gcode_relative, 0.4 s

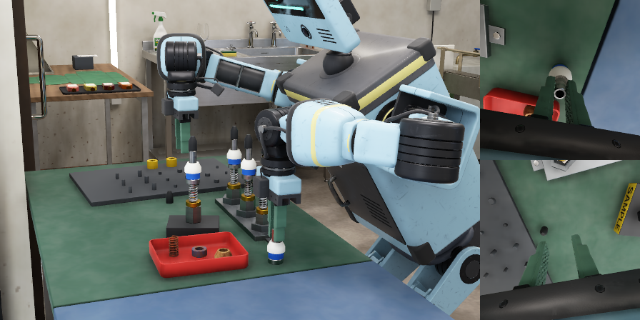R 464 -129 152, 0 0 -100, 1 100 0, 32. L 384 246 61, 1 0 -100, 1 100 0, 15. Base. Camera 882 1385 531, -34 -91 -25, -94 35 1

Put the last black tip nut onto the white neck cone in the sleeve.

T1 G91 G1 X18.7 Y-37.0 Z-70.5
T2 G91 G1 X0.0 Y0.0 Z0.0 A0.0 B0.0 C0.0 S0.0
